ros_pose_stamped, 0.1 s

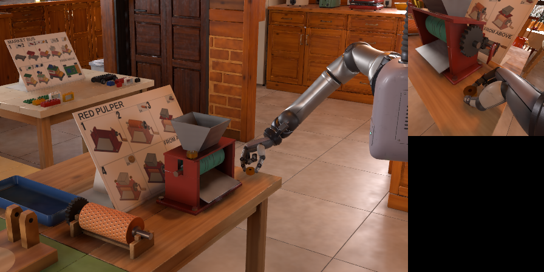R 451 -312 35, 1 62 -78, 100 -2 -1, 12, tips 13 22 104, 13 56 105, 5 37 53, -9 36 47. Base. Camera 209 1218 656, 24 -92 -32, -97 -25 1
pose: {position: {x: 0.4508, y: -0.3120, z: 0.0352}, orientation: {x: -0.676, y: -0.659, z: -0.232, w: 0.232}}
gripper: {position: 0.0124}
thumb: {thumb_x: 0.0130, thumb_y: 0.0218, thumb_z: 0.1041}
index: {index_x: 0.0129, index_y: 0.0563, index_z: 0.1049}
middle: {middle_x: 0.0052, middle_y: 0.0375, middle_z: 0.0526}
ring: {ring_x: -0.0086, ring_y: 0.0359, ring_z: 0.0467}
base: {forward: 0.0000, left: 0.0000, turn_left: 0.000}

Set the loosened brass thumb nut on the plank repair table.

pose: {position: {x: 0.4517, y: -0.3132, z: 0.0318}, orientation: {x: -0.659, y: -0.637, z: -0.286, w: 0.281}}
gripper: {position: 0.0000}
thumb: {thumb_x: 0.0147, thumb_y: 0.0400, thumb_z: 0.0984}
index: {index_x: 0.0163, index_y: 0.0377, index_z: 0.0981}
middle: {middle_x: 0.0052, middle_y: 0.0375, middle_z: 0.0525}
ring: {ring_x: -0.0086, ring_y: 0.0360, ring_z: 0.0466}
base: {forward: 0.0000, left: -0.0002, turn_left: 0.000}
